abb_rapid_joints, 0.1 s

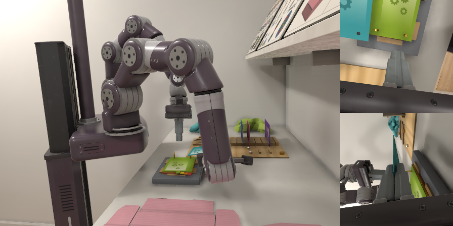R joints 55 43 40 88 -130 -88 -91, 318 -259 90, 27 95 -12, 9 -15 -98, 6. L joints -44 4 40 105 29 29 83, 265 -84 100, -11 -23 -97, -91 42 0, 0. Torso joints 660. Base. Camera 13 -1036 356, 22 96 -16, 97 -24 -6
T_ROB_R: MoveAbsJ [55.1,43.3,40.2,88.5,-129.5,-87.9,-91.4], vmax, fine, tool0;
T_ROB_R: g_MoveTo 5.6;
T_ROB_L: MoveAbsJ [-44.0,4.4,40.1,104.5,29.4,29.5,83.4], vmax, fine, tool0;
T_ROB_L: g_MoveTo 0.0;
Set_torso [659.7];
Set_base [0.0,0.0,0.0];

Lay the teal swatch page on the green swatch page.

T_ROB_R: MoveAbsJ [60.9,42.7,42.9,92.6,-136.2,-85.1,-88.0], vmax, fine, tool0;
T_ROB_R: g_MoveTo 0.0;
T_ROB_L: MoveAbsJ [-44.0,4.4,40.1,104.5,29.3,29.4,83.4], vmax, fine, tool0;
Set_base [0.2,0.0,0.0];
